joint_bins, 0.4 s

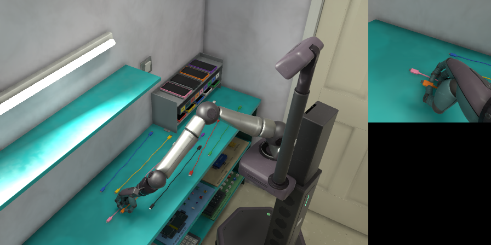R joints -47 68 38 67 84 -39 -56, 386 658 832, -8 43 -90, 98 18 0, 1, tips 18 35 106, 18 59 107, 7 45 63, -10 42 56, -22 42 51. Torso joints 648. Base. Camera -466 1211 2165, 52 -57 -64, -73 -68 1

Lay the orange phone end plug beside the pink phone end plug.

116 149 127 100 128 128 123 1 128 128 128 128 128 128 128 128 128 128 128 128 128 128 128 128 128 128 128
